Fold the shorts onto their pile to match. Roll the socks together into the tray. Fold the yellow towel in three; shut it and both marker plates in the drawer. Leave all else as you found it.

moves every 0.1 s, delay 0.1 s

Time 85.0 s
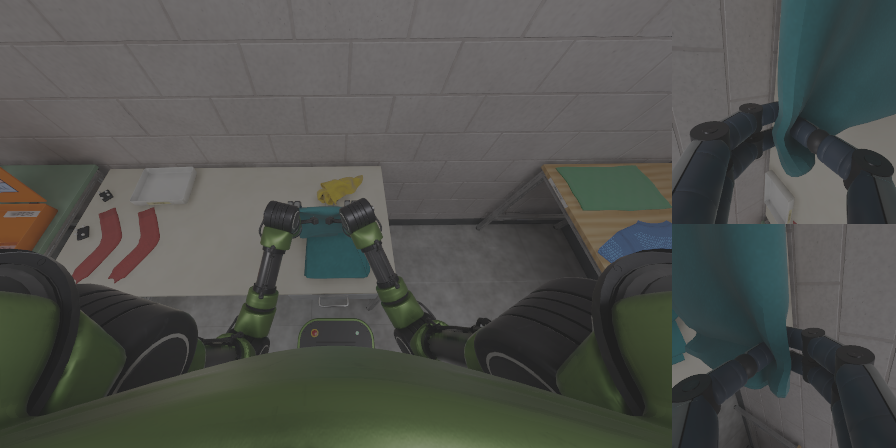C561 R511670358497559581499419559002t500485643i512504646m488504647e551653253 L464670357497559581502581441002t500512643i512493647m488494646e443653244 E500562

B497492501
hold
hold
hold
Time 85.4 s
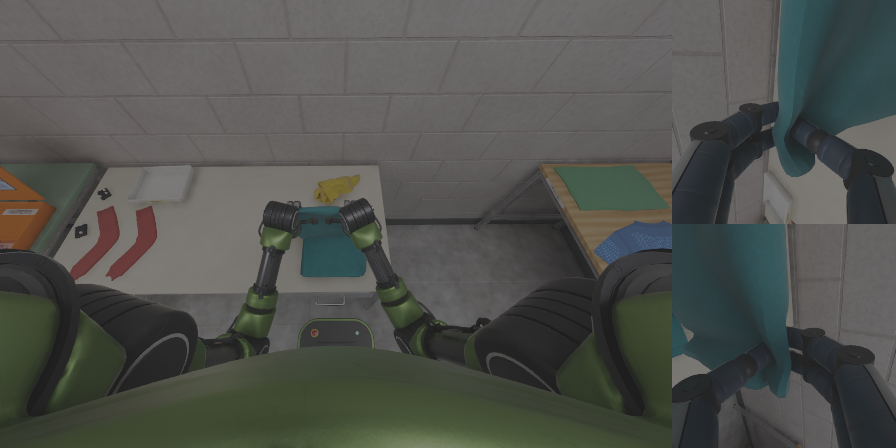C561 R512670358497559581498419559002t500485643i512504646m488504647e552653252 L464670357497559581502581441002t500512643i512493647m488494646e444653244 E500562

hold
hold
hold
hold
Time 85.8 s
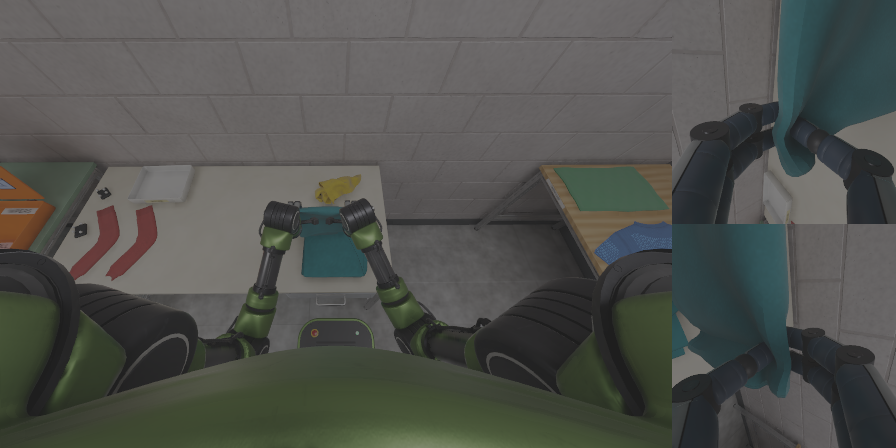C561 R512670358497559581498419559002t500485643i512504646m488504647e552653252 L464670356497559581502581441002t500512643i512493647m488494646e444653244 E500562

hold
hold
hold
hold
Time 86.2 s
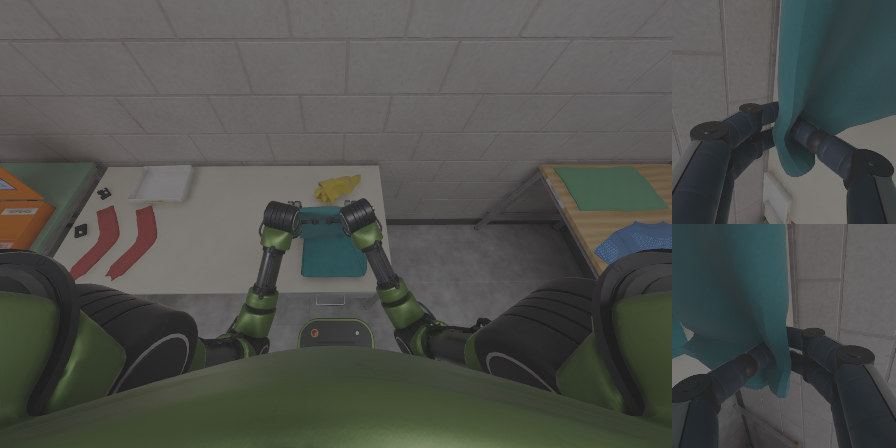C561 R512670358497559581498419559002t500485643i512504646m488504647e553653252 L464670356497559581502581441002t500512643i512493647m488494646e445653244 E500562

hold
hold
hold
hold
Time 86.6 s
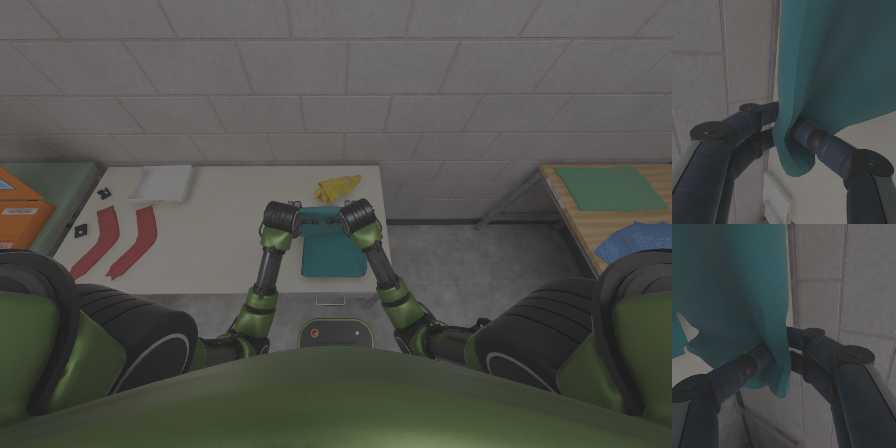C561 R512670358497559581498419559002t500485643i512504646m488504647e553653252 L464670356497559581502581441002t500512643i512493647m488494646e444653244 E500562

hold
hold
hold
hold
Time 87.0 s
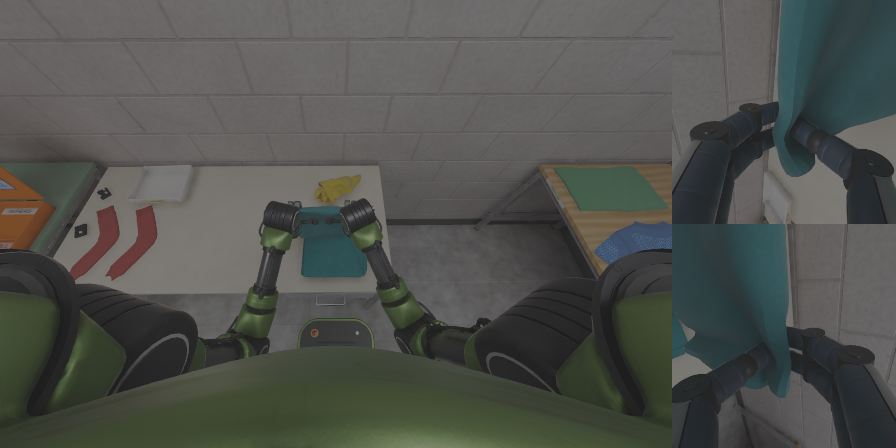C561 R512670358497559581498419559002t500485643i512504646m488504647e553653252 L464670356497559581502581441002t500512643i512493647m488494646e445653244 E500562

hold
hold
hold
R503499507 L503499507
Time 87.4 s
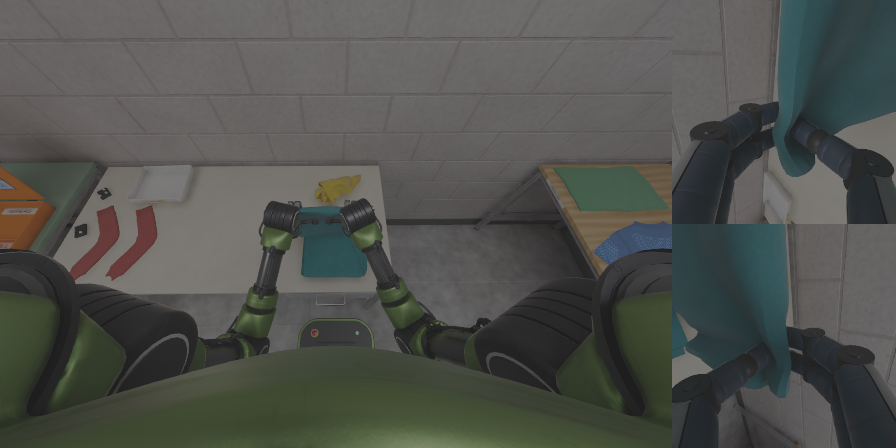C561 R512670358497559581498419559002t500485643i512504646m488504647e553653252 L464670356497559581502581441002t500512643i512493647m488494646e445653244 E500562

R505499516 L505499516
R507500523 L507500523
R507500524 L507500524
R507500523 L506500524
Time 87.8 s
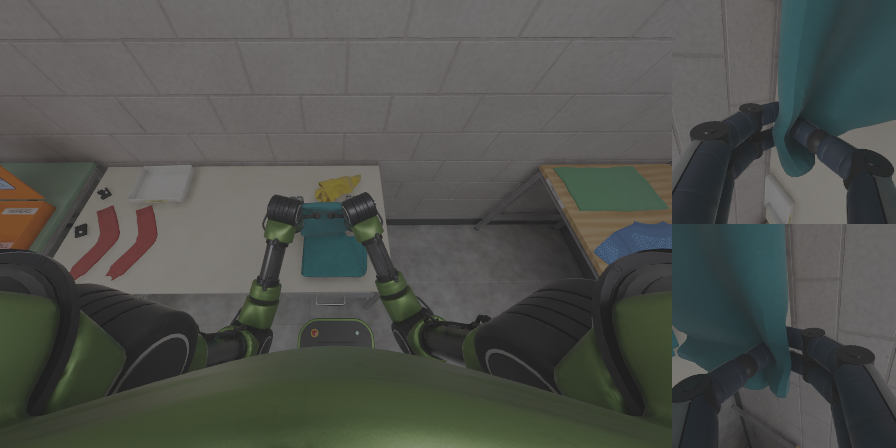C561 R514671365497559581498419559002t500485643i512504646m488504647e551653257 L466671364497559581502581441002t500512643i512493647m488494646e446653251 E500562

R507499523 L506500522
R506500522 L505500522
R506500522 L505500522
R505501522 L504500523
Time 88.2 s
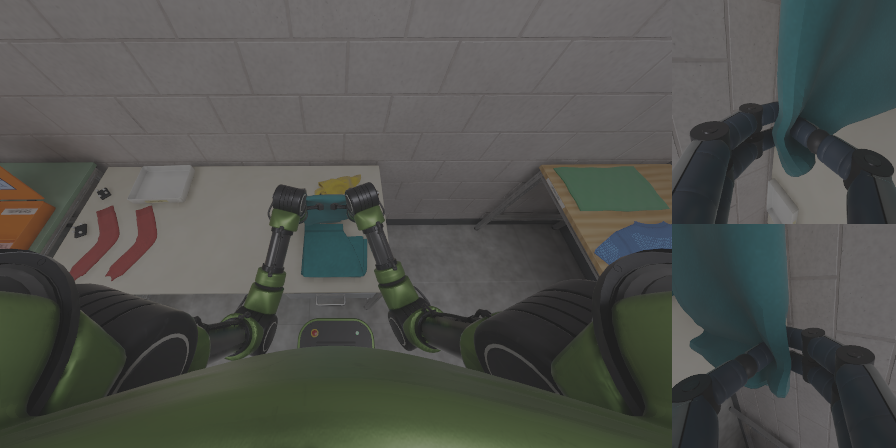C561 R516671373497559581498419559002t500485643i512504646m488504647e549652263 L468671372497559581502581441002t500512643i512493647m488494646e449653259 E500562

R505501523 L504501523
R504502524 L504501524
R503502524 L503502524
R502502524 L502502523
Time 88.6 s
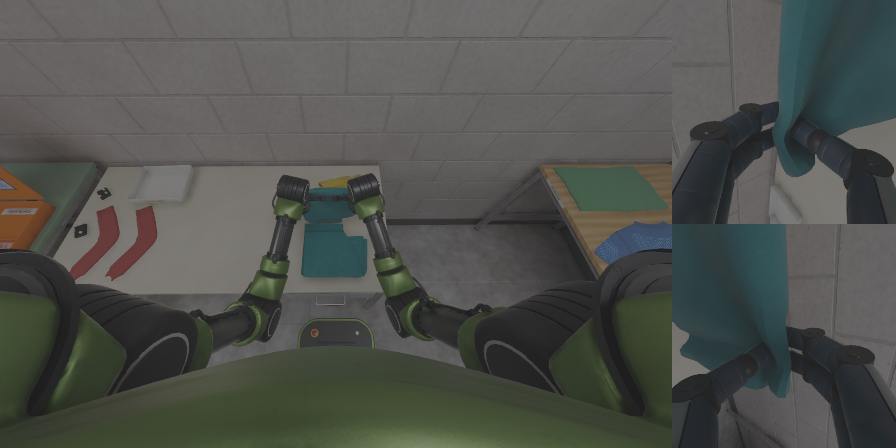C561 R517672382497559581498419559002t500485643i512504646m488504647e547650270 L470672381497559581502581441002t500512643i512493647m488494646e450651266 E500562

R502503523 L501502524
R501505525 L500505525
R500509527500500500500 L499510527
R500514528499501500500 L499515527500500500500
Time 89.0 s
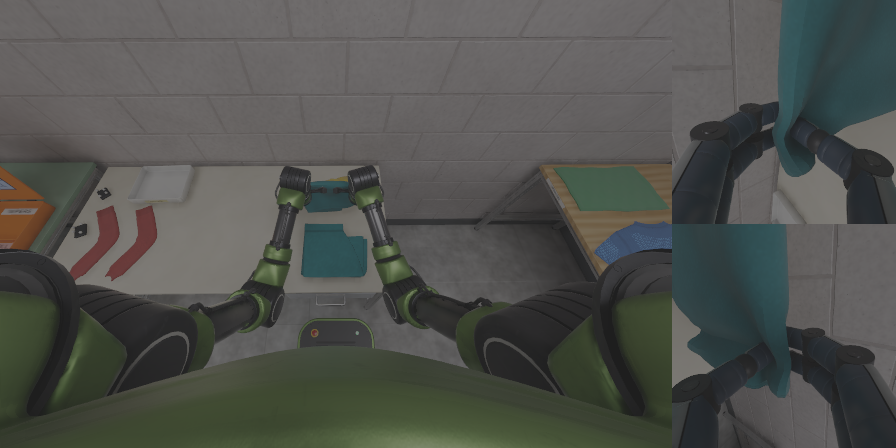C561 R518674392497559581498419559002t500485643i512504646m488504647e545648277 L470674391497559581502581441002t500512643i512493647m488494646e452649274 E500562

R499518525 L499518525499500500500
R499520515 L499520515
R500520502 L499520503
R500519486 L500519487501500500500
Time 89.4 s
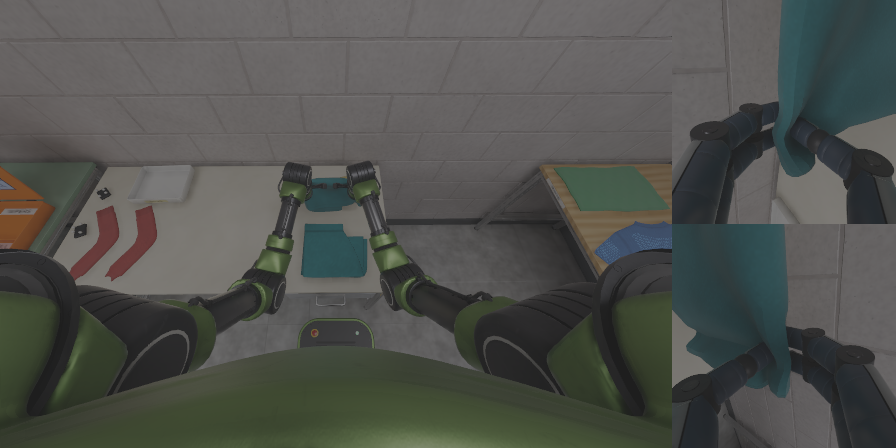C561 R517682398498560580499420560002t500485643i512504646m488504647e544646281 L469682397497560580502580440002t500512643i512493647m488494646e453647278 E500562

R501519474501499500500 L500519474
R501519468 L501519467502500500500
R501520466502500500500 L500519466
R500520468 L500519469502500500500
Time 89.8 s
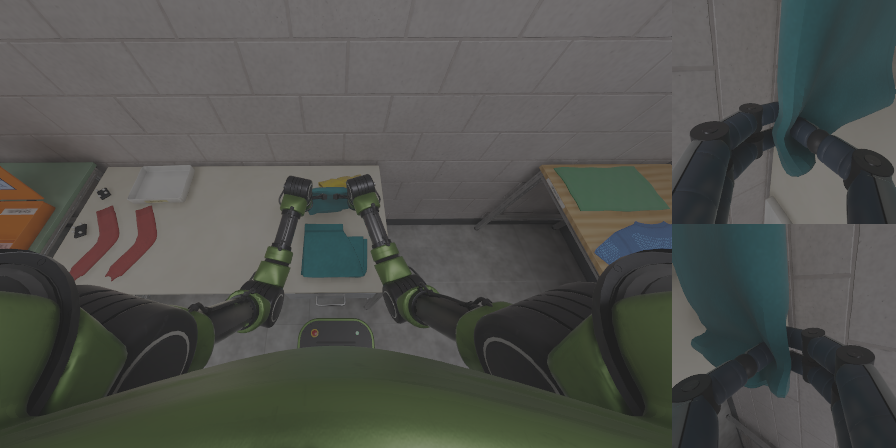C561 R517689389497559581499419559002t500485643i512504646m488504647e547649273 L470689388497559581502581441002t500512643i512493647m488494646e451650269 E500562

R501519472 L500519472
R501513482 L501513481
hold
R500500497
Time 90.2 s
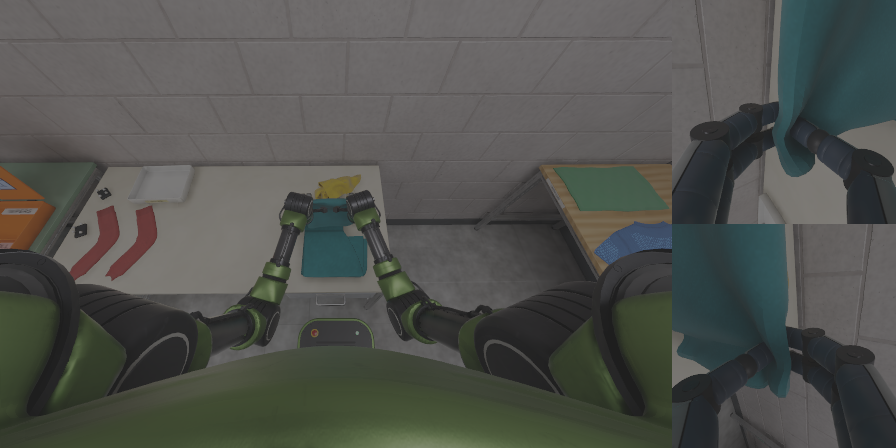C561 R518694382498558581499419558002t500485643i512504646m488504647e549651266 L470694381497558581502581442002t500512643i512493647m488494646e449652262 E500562

hold
hold
hold
hold
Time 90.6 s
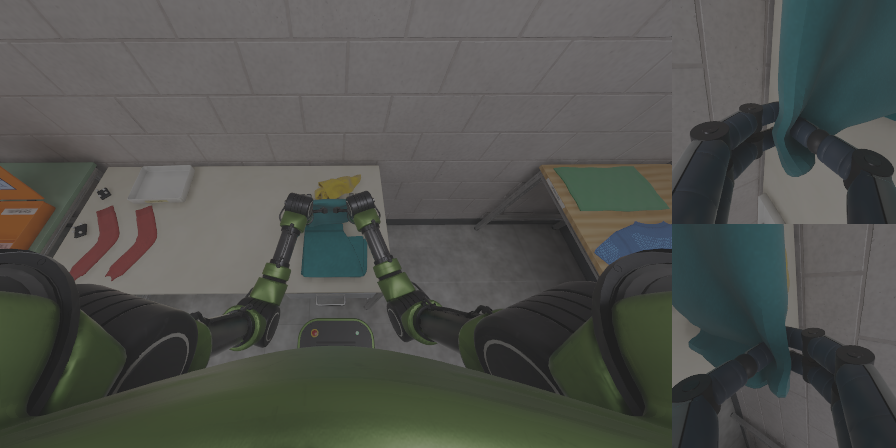C561 R518694382498558581499419558002t500485643i512504646m488504647e549651266 L470694381497558581502581442002t500512643i512493647m488494646e449652262 E500562

L499499498
hold
hold
L499498499
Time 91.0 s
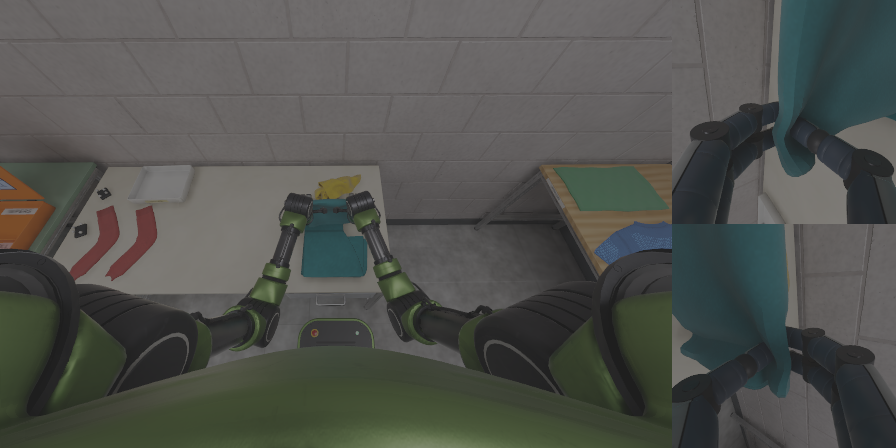C561 R517694382498558581499419558002t500485643i512504646m488504647e548651266 L470694381497558581502581442002t500512643i512493647m488494646e449652262 E500562

hold
hold
hold
hold
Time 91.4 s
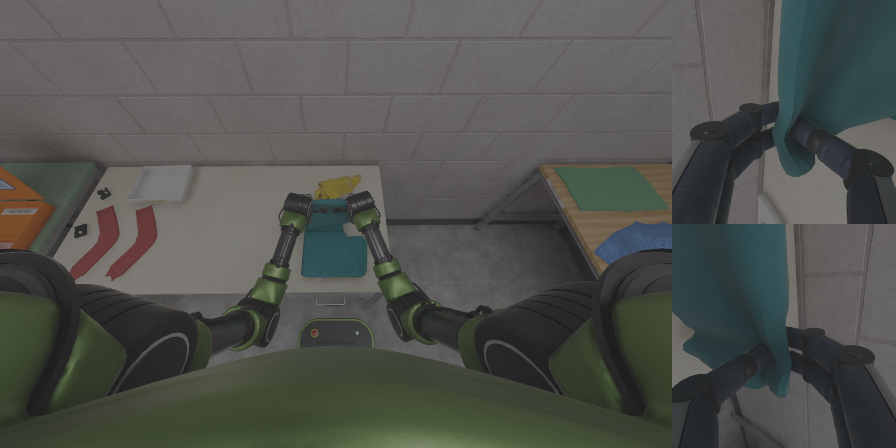C561 R517694382498558581499419558002t500485643i512504646m488504647e548651266 L470694381497558581502581442002t500512643i512493647m488494646e449652262 E500562

hold
hold
R501507489501500500500 L500506489501500500500
R501514479 L500514479
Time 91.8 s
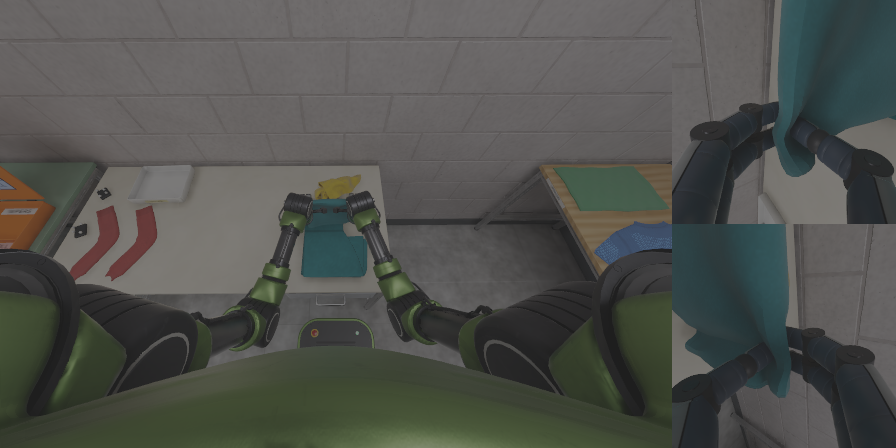C561 R518695381498558581499419558002t500485643i512504646m488504647e549651265 L470694380497558581502582442002t500512643i512493647m488494646e449652261 E500562

R501519471502500500500 L500519471
R501518469 L501519470502500500500
R501519470502499500500 L501519470
R501520472 L501520471502500500500
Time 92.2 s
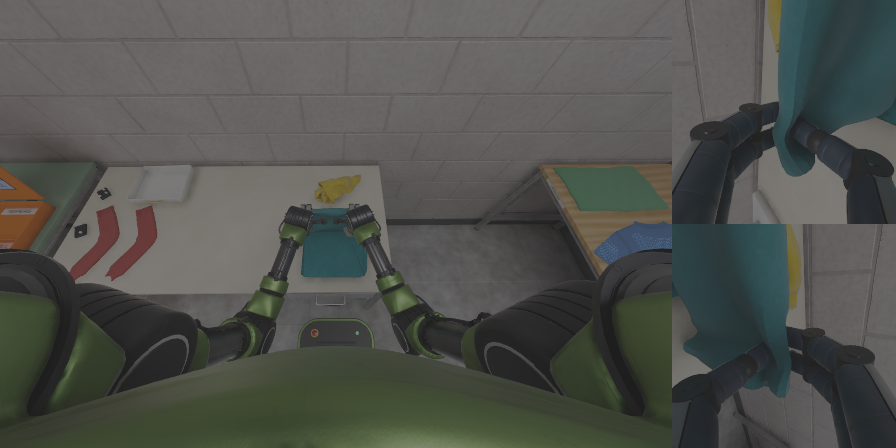C561 R518701372497557582499418557002t500485643i512504646m488504647e552653256 L470701370497557582502582443002t500512643i512493647m488494646e447653251 E500562

R501520473501500500500 L500520473
R501520474502500500500 L500520474502500500500
R501519473 L500519474
R501519473 L501519473502500501500
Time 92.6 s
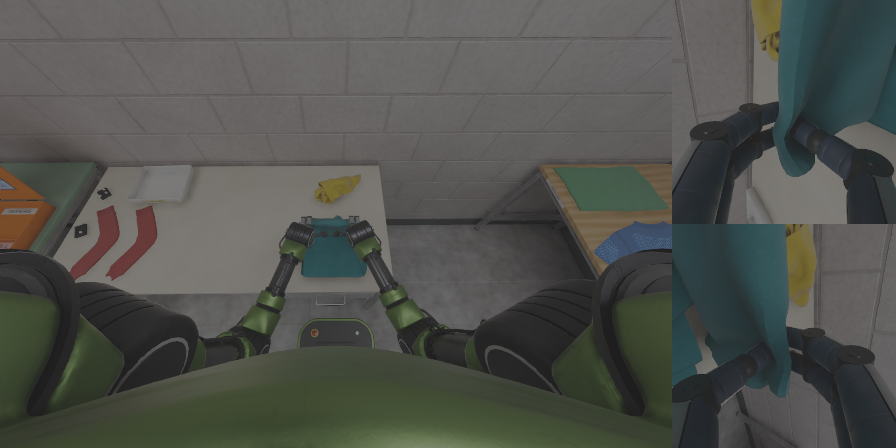C561 R518709362497555583499417555002t500485643i512504646m488504647e555653247 L470709361497555583502583445002t500512643i512493647m488494646e444653242 E500562

R501519474502500500500 L501519474
R501519475 L501519475502500500500
R501519476 L500518476
R501518477501500500500 L500518476
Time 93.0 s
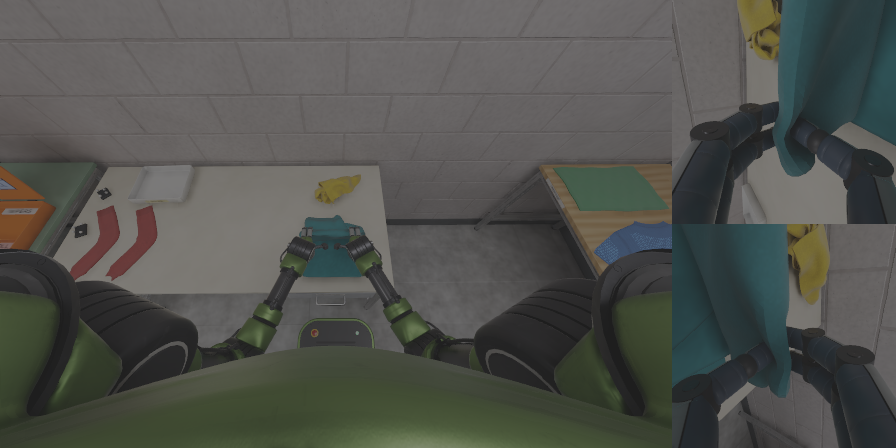C561 R518716354498554584499416554002t500485643i512504646m488504647e558653242 L470716353497554584502584446002t500512643i512493647m488494646e441653236 E500562

R501518477502500500500 L500518477501501500500
R501517477 L500517477502501500500
R501516477 L500517477
R501515478501499500500 L500516478502500500500
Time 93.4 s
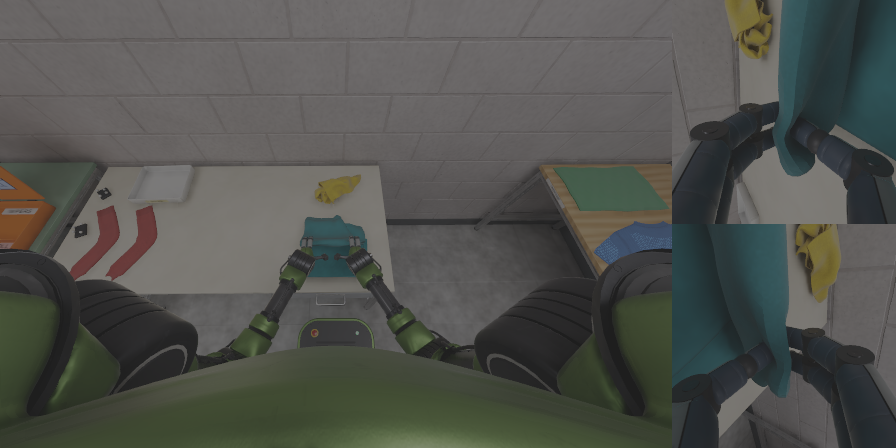C561 R519722346498552585499415552002t500485643i512504646m488504647e562653237 L471722345498552585502585448002t500512643i512493647m488494646e438652231 E500562

R501515478502499500500 L500515479
R501515479 L501514479
R501514479 L501514479502500501500
R501514480501500500500 L500515479
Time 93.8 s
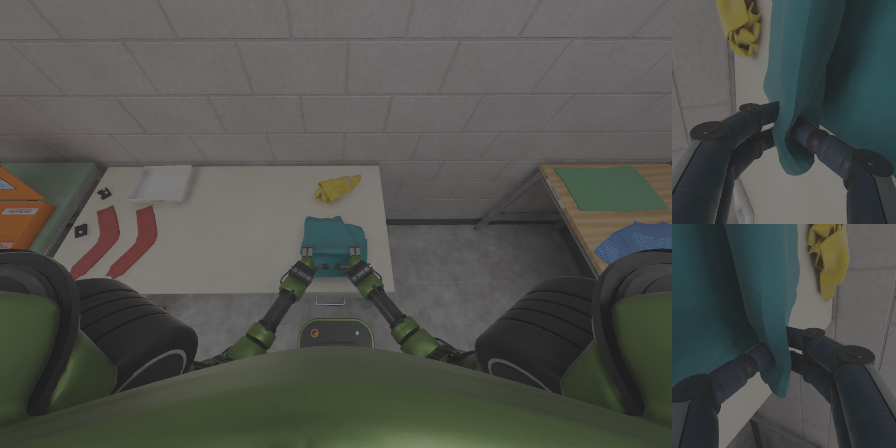C561 R519728339497551586498414551002t500485643i512504646m488504647e565652234 L471727337497551586502586449002t500512643i512493647m488494646e435651228 E500562

R501513480502500500500 L500514480502500500500
R501513479 L500513480
R501513480502500500500 L500513479501500500500
R501512481 L500512481502500500500
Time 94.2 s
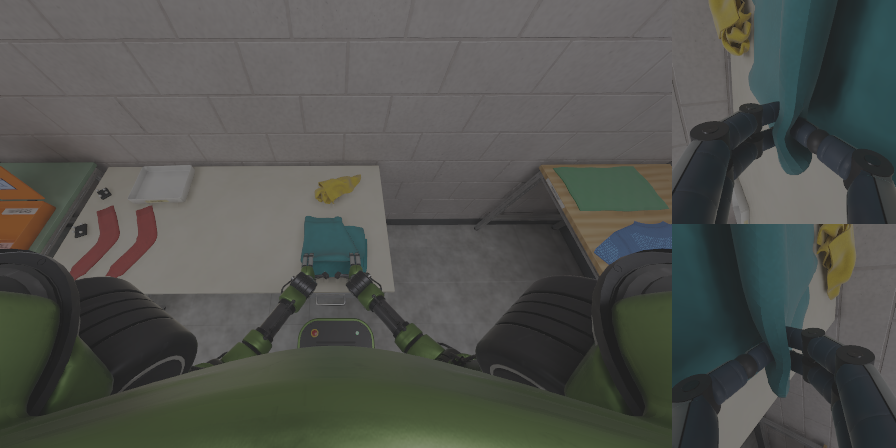C561 R519733332498549587499413549002t500485643i512504646m488504647e568651232 L471733331497549587502587451002t500512643i512493647m488494646e432650226 E500562

R501508486 L500508486
hold
hold
hold
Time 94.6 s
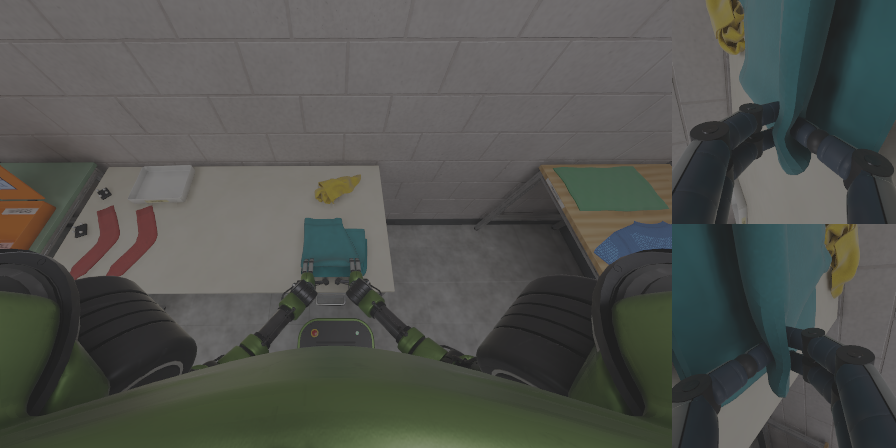C561 R519735329497549587499413549002t500485643i512504646m488504647e569651231 L471735327497548588502588452002t500512643i512493647m488494646e431650225 E500562

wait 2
R500501497501500500500 L500501498
R500502495 L500502496501500500500
R501504493502500500500 L500503494
R501504492 L500504492502500500500
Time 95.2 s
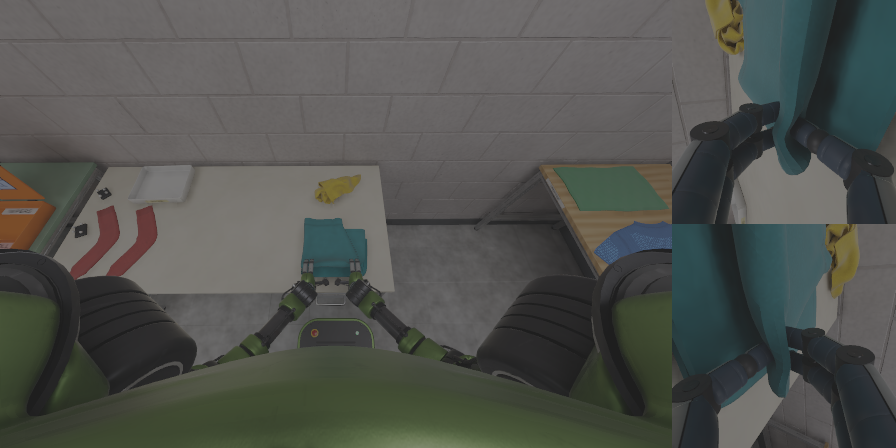C561 R519736328498548588499412548002t500485643i512504646m488504647e570651231 L471735327497548588502588452002t500512643i512493647m488494646e430650225 E500562

R501504491502500500500 L501504492
R501504491502500500500 L501505492502501501500
R501504491502500500500 L500504492
R501504491502500500500 L500504492502501500500
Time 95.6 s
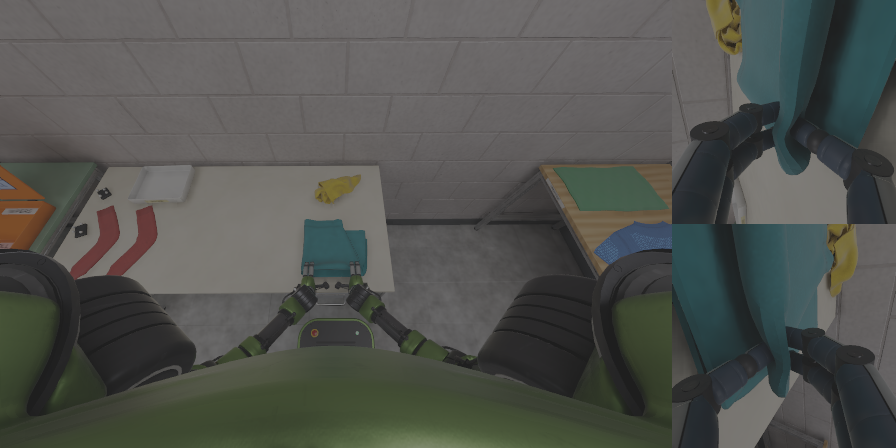C561 R520737325498545589499411545002t500485643i512504646m488504647e572651231 L472737324498546589501589454002t500512643i512493647m488494646e429649225 E500562

R501504492 L500504493
R501504493501500500500 L500504494502500500500
R501502495
L500501497
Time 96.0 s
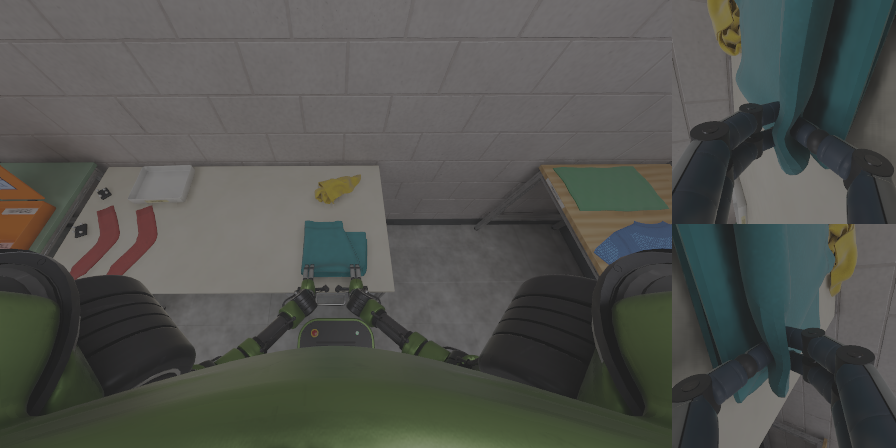C561 R520739323498544590499410544002t500485643i512504646m488504647e573651231 L472738322498544590501590456002t500512643i512493647m488494646e427649225 E500562

hold
hold
R500500499
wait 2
R500498499t500527486m500475485 L500498499i500526485m500524486
R500497499t500518492i500488493m500485491 L500497499t500482491i500516491m500514492
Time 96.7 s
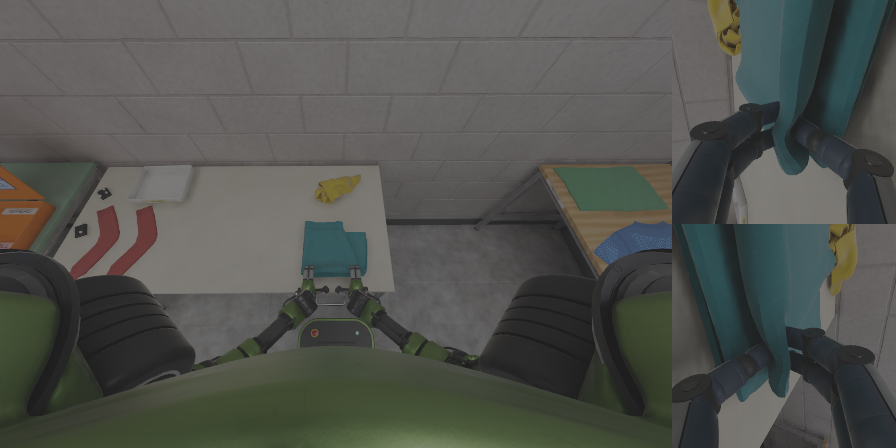C561 R520739323498544590499410544002t500485643i512504646m488504647e573650231 L472738322498544590501590456002t500512643i512493647m488494646e427649225 E500562

R500496499t500501499i500508499m500507498 L500497499t500501499i500496497m500494498
R500496499501500500500t500488503i500521501m500521500 L500497500t500515502i500481500m500480500
Rt500485503i500523501m500523500 L500497500t500518502i500479500m500479500
R500497499t500484503i500519501m500520500 L500496500t500517503i500482501m500482501
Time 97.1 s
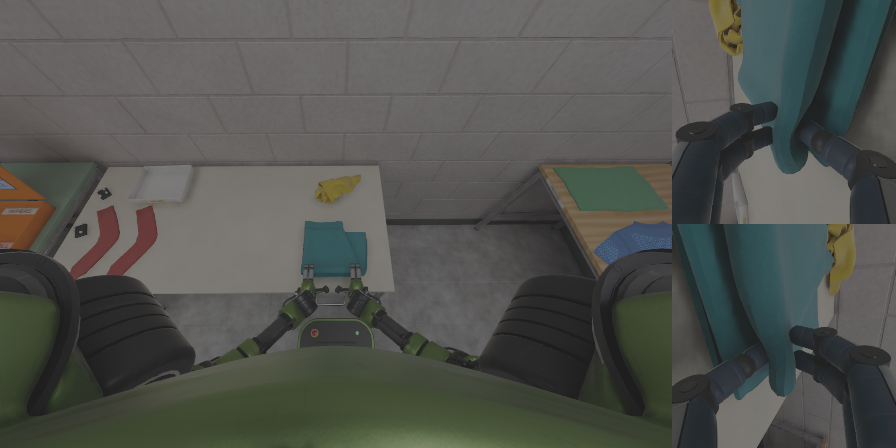C561 R520738323498544590499410544028t500476645i512521647m488521647e573650231 L472738322498544590501590456028t500524644i512478646m488478646e427649225 E500562

R500497500t500494501i500508500m500509500 L500496499t500506501i500493500m500493500
R500496500t500499500i500501500m500502500 L500497499
R500497500 L500497500i500501500m500501500
R500496500
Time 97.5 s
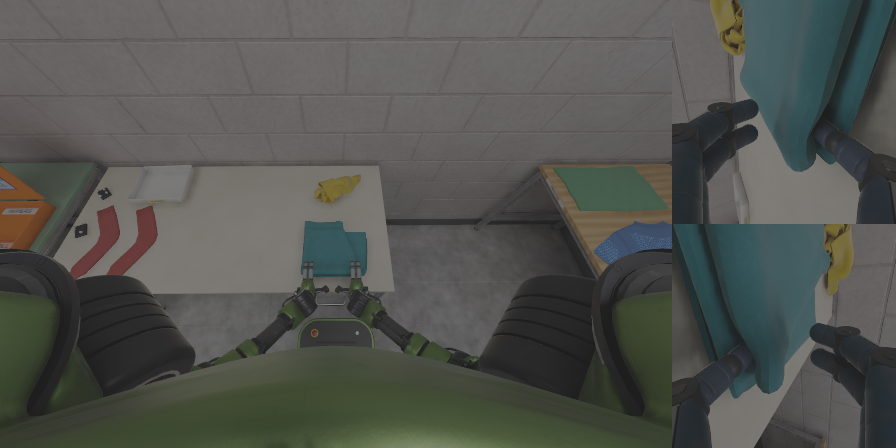C561 R520737323498544590499410544042t500470646i512529647m488529646e574650230 L472736322498544590501590456041t500530645i512471646m488471646e426649224 E500562

Rt500501500m500499500 L500497500
R500497500 L500497499
R500498499 Lt500499500
hold
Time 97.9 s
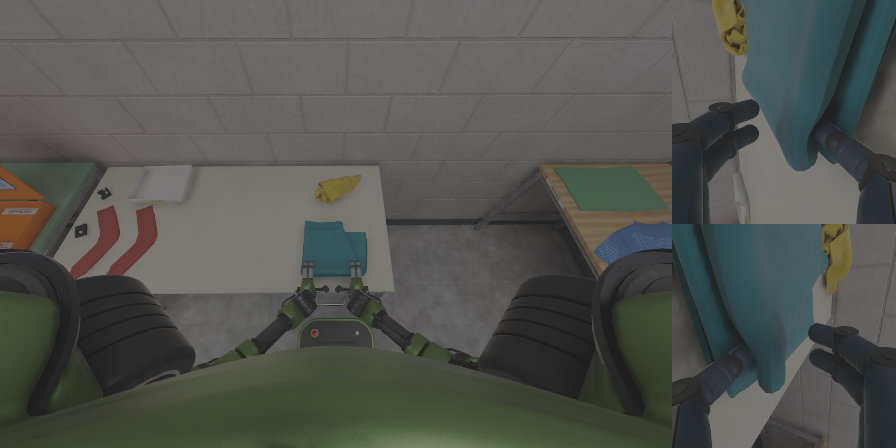C561 R520736323498543590499410543041t500470646i512528647m488528646e574650230 L472736322498544590501590456041t500530645i512472646m488472646e426649224 E500562

L500499500
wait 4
L501500500
L501501501
hold
hold
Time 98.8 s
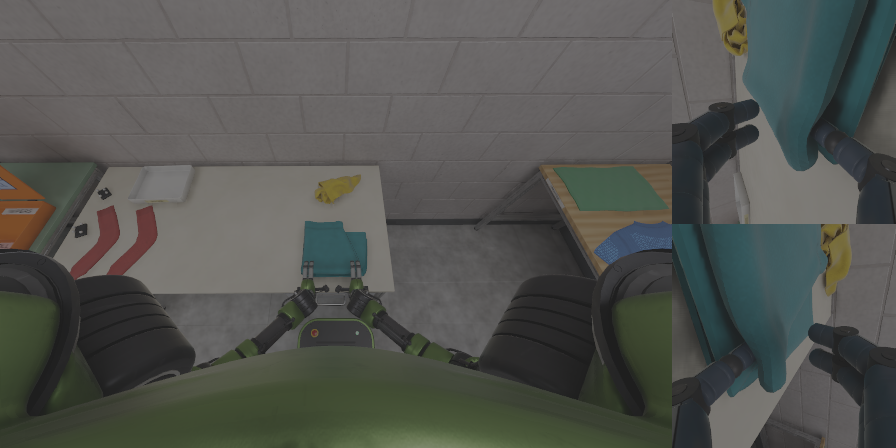C561 R520736323498543590499410543041t500470646i512528647m488528646e574650230 L472736322498544590501590456040t500529645i512472646m488472646e426649224 E500562

hold
R500499494 L500499493
R500499487 L500499487
R500500482 L499500481
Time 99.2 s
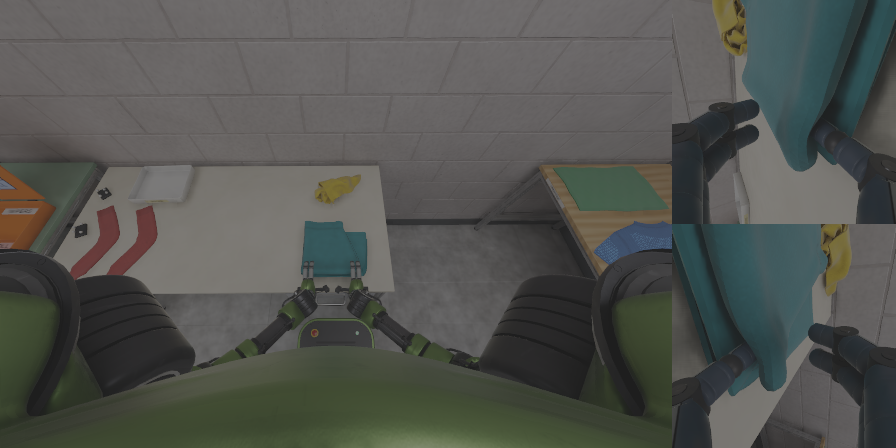C561 R520735321498543590499410543041t500470646i512528647m488528646e575650230 L472736320498544590501590456040t500529645i512472646m488472646e425648224 E500562

R500500481 L499500480
R500500481 L499500480
R500499481499500501500 L500499482
R501497483498500501500 L499497483499500500500
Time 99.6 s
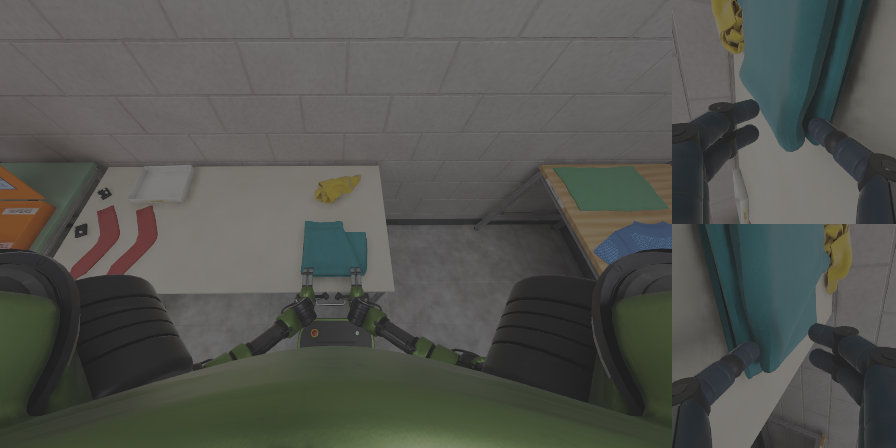C561 R520735314498544590499410544040t500471646i512528647m488528646e580649230 L472736314498544590501590456040t500529645i512472646m488472646e420647224 E500562

R503493485497500500500 L497493485497500500500
R505489487496500500500 L495489487496500500500
R507486488496500500500 L493485489496500499500
R508484491496500500500 L492484491497500500500
